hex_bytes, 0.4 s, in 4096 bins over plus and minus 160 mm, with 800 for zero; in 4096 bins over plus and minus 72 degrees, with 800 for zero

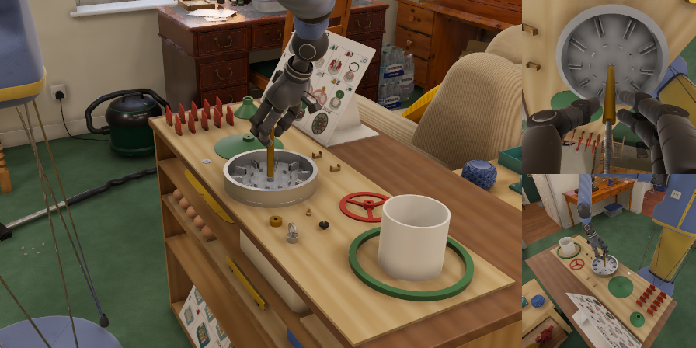R 22 557 1304, -30 90 32, -71 1 -70, 25, tips 0 -24 177, 15 23 178, -15 23 178. Base. Camera 706, 0 46 89, 100 1 0

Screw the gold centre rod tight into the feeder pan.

7B27FC7837669D6570D518008008008008008008008008008007FF7FF
